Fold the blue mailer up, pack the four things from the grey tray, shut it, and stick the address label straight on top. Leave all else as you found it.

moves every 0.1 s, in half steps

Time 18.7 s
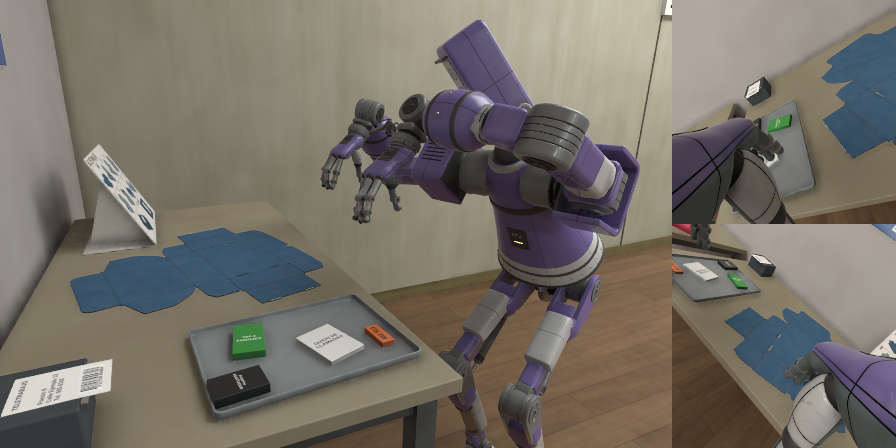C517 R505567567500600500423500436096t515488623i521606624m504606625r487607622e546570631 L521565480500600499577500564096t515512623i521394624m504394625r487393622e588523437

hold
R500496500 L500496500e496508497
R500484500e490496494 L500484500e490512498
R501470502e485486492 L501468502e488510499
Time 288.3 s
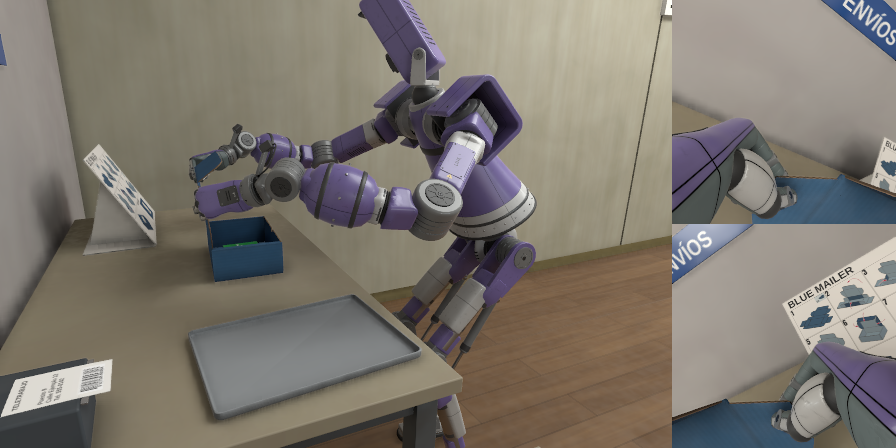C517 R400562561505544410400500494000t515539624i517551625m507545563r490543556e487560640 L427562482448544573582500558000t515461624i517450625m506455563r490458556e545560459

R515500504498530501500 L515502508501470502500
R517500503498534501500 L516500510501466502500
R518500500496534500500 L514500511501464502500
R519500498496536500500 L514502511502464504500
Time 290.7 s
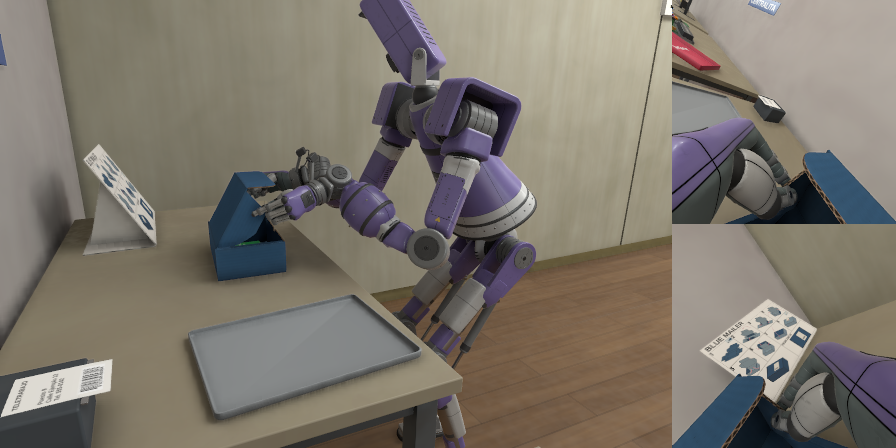C517 R434573559426534442438500579000t515539624i517553626m507545563r490543556e519595621 L452573505406534499500501600000t516461623i517448626m506455563r490457556e553594497

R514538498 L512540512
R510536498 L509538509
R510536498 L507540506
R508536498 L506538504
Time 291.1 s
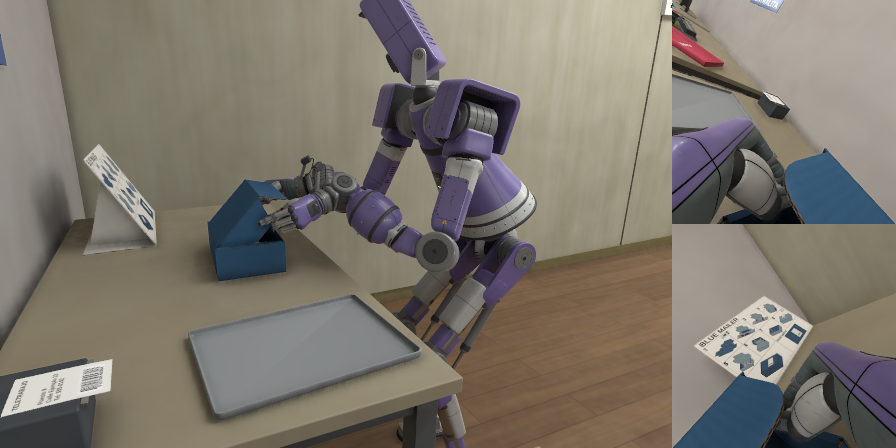C517 R436579560426534442438500578000t515539624i517552626m507545563r490543556e524597624 L455579506406534500500500600000t516461624i517448626m506455563r490457556e558596497

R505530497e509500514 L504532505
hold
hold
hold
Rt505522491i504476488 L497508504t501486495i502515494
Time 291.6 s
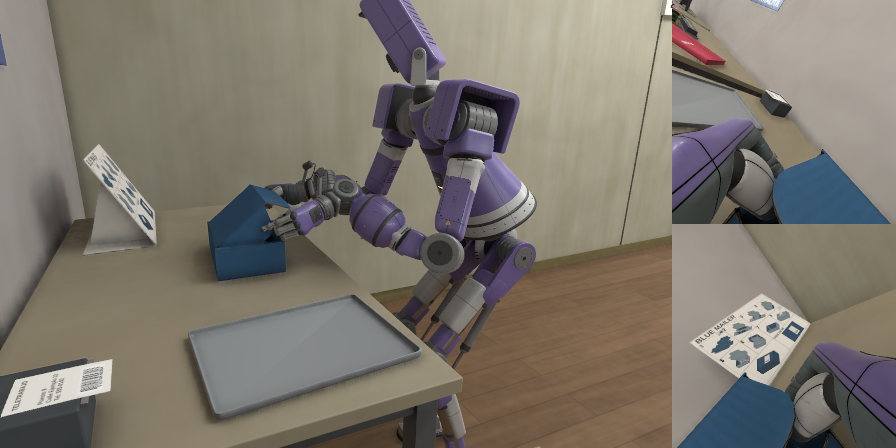C517 R437582561427534441438500578000t515539624i517552626m507545563r490543556e526597626 L456582506406534500500500600000t515462624i517449626m506455563r490457556e560596497

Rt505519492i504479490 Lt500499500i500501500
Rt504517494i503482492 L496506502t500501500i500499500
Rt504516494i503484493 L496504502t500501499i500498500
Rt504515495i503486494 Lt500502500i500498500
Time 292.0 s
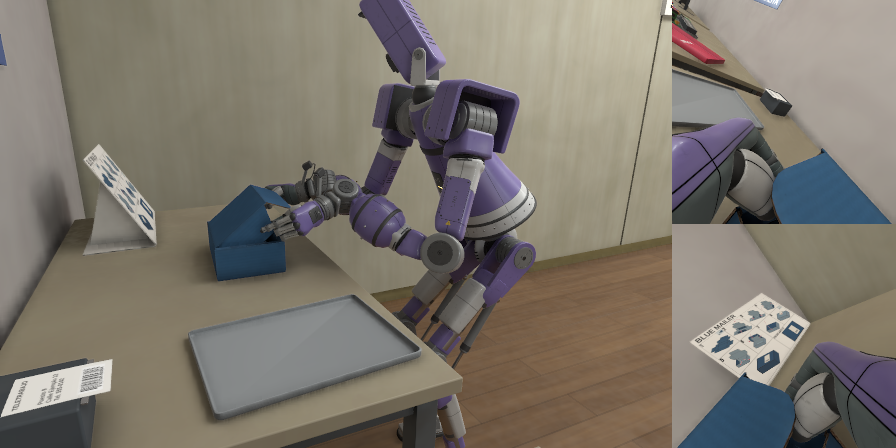C517 R437582561427535441437500578000t515537624i517551625m507545563r490543556e526597626 L456582506406535501501500600000t516464624i516446626m506455563r490457556e560596497

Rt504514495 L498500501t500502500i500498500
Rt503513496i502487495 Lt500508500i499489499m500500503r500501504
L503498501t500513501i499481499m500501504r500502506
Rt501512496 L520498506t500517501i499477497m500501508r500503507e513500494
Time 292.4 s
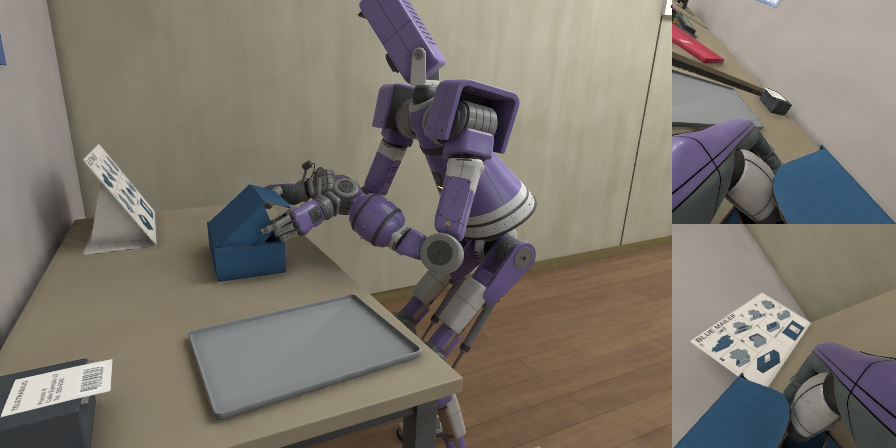C517 R437582561427535441437500578000t516538625i517552626m507545563r490543556e526597626 L456582506407536502502500600011t515471624i516435625m506456566r490458560e560596497

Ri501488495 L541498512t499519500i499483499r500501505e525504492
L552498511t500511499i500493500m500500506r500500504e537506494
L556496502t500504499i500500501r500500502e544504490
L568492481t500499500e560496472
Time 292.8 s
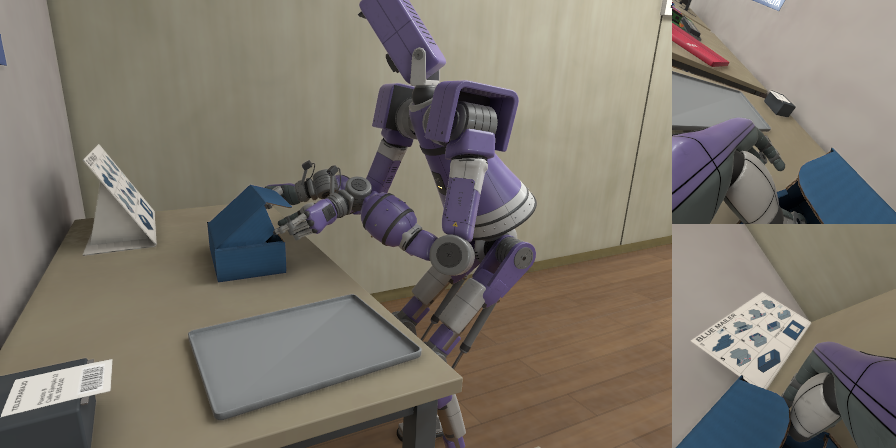C517 R437582560427535441437500578000t516537625i517551625m507545563r490543556e526597626 L465581508407536502502500600034t515487624i515420625m506457573r490460565e567597495

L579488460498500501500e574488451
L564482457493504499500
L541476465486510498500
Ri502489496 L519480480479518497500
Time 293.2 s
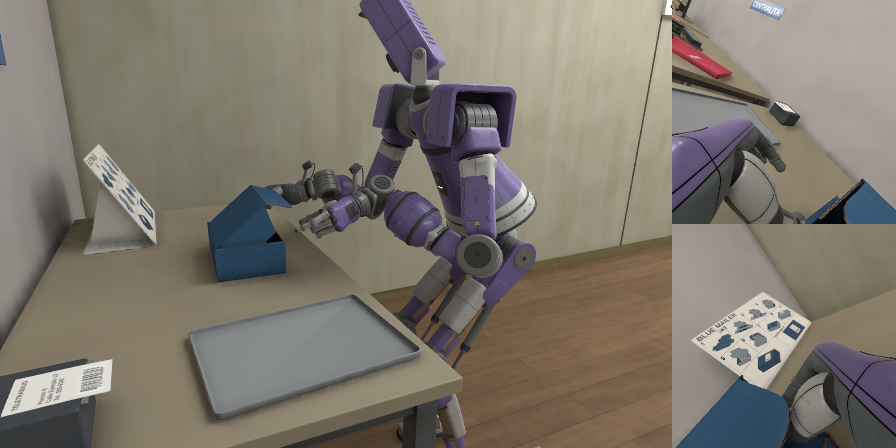C517 R437582560427535441437500578000t516537625i517551625m507545563r490543556e526597626 L478578500407537503505505600033t515486624i515421625m506457574r490460566e580593485

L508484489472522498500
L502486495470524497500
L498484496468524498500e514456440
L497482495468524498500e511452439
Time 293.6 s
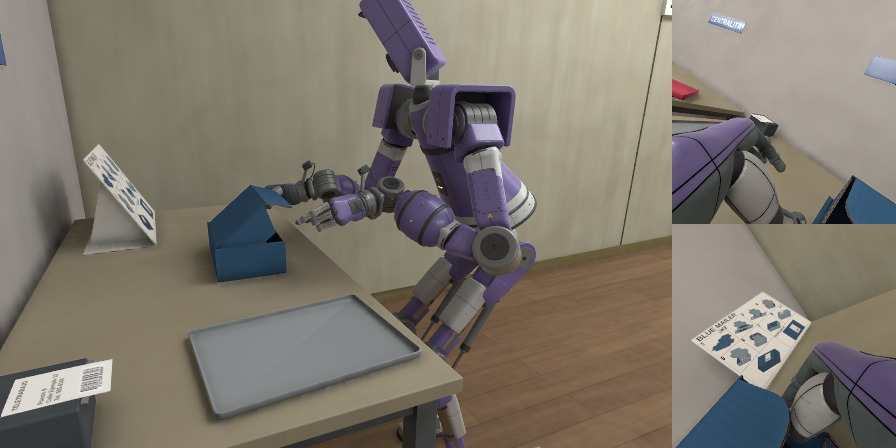C517 R437582560427535441437500578000t516537625i517551625m507545563r490543556e526597626 L480575499409540510521525595032t515486624i515421625m506457574r490460566e584586473

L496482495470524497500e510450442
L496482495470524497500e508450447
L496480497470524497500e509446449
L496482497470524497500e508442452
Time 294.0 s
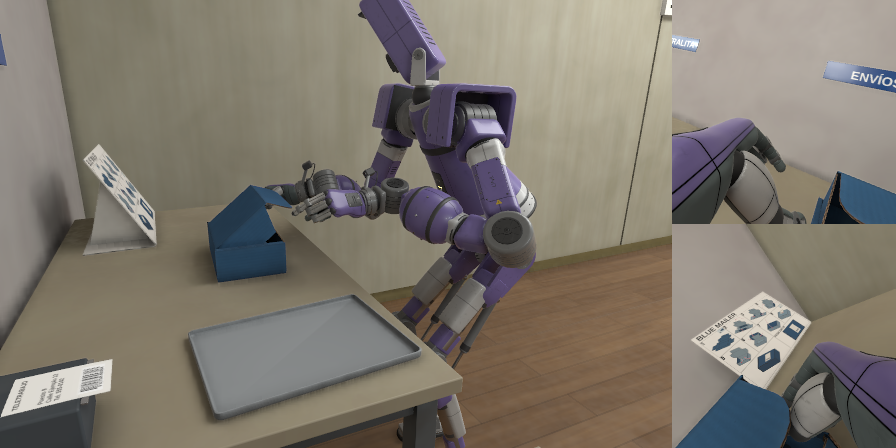C517 R437582560427535441437500577000t516537625i517551625m507545563r490543556e526597626 L479571499412545516537544582032t515486624i515421625m506457574r490460566e586575462

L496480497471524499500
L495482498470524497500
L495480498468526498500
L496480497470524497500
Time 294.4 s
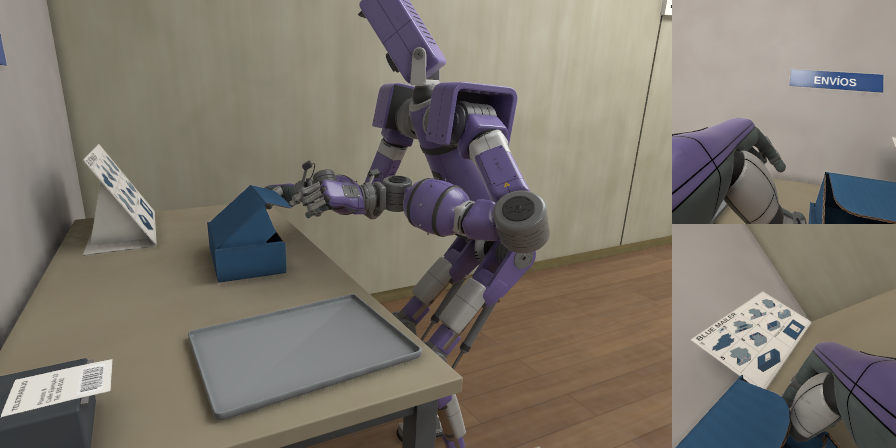C517 R437582560428535441437500577000t516537625i517551625m507545563r490543556e526596626 L478567498416551520551559563032t515486624i515421625m506457574r490460566e587563454

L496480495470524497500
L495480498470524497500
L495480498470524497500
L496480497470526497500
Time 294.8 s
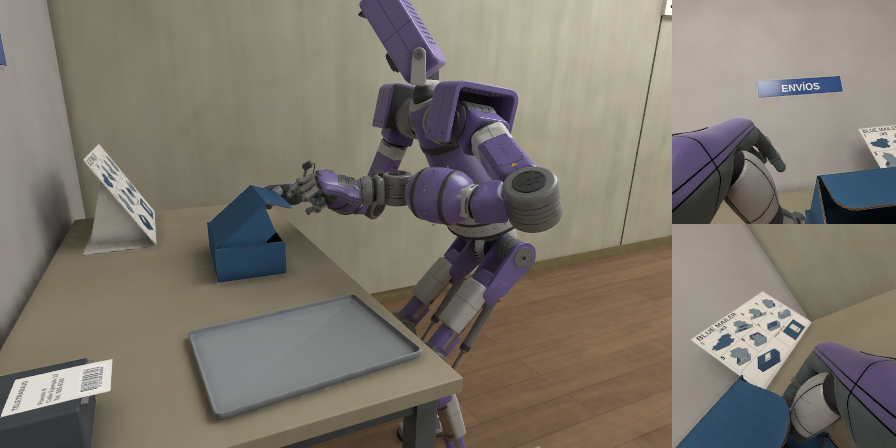C517 R437582560428535441437500577000t516537625i517551625m507545563r490543556e526596626 L478564498420556522560568542032t515486624i515421625m506457574r490460566e588551448

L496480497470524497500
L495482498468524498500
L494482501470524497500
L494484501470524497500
